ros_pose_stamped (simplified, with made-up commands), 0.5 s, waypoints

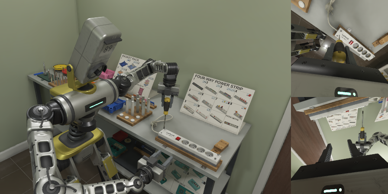R 426 105 145, 1 100 0, -100 1 -1, 50. L 259 366 234, 0 0 -100, 92 39 0, 33. Base. Camera 774 -537 793, -53 72 -45, 79 61 5
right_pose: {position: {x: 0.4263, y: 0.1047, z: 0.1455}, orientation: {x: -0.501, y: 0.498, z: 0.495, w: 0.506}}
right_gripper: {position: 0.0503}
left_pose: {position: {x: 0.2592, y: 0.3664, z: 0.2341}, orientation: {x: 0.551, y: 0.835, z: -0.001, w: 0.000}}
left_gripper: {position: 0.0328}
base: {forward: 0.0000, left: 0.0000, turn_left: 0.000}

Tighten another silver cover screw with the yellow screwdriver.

right_pose: {position: {x: 0.4265, y: 0.1048, z: 0.1458}, orientation: {x: -0.501, y: 0.497, z: 0.496, w: 0.506}}
left_pose: {position: {x: 0.2554, y: 0.3869, z: 0.2257}, orientation: {x: 0.544, y: 0.839, z: 0.002, w: 0.002}}
left_gripper: {position: 0.0228}
base: {forward: 0.0001, left: 0.0000, turn_left: 0.000}
